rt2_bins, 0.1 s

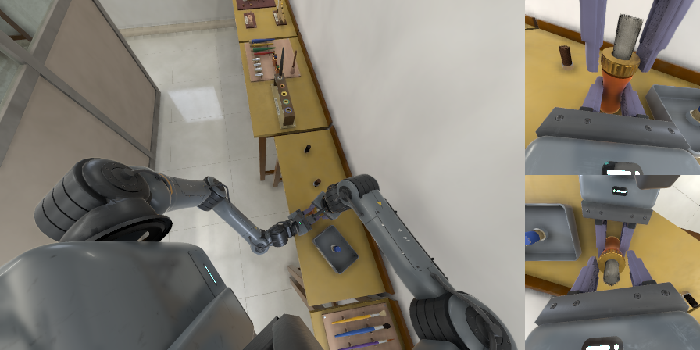R 457 -5 96, 1 0 -100, -12 99 0, 52. L 462 -6 38, 96 -16 -21, -16 -99 -1, 34. Base. Camera 195 44 826, 23 28 -93, 78 -63 0

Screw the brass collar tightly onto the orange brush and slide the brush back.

0 128 128 128 128 128 162 99 128 128 128 128 128 128 255 128 128 128
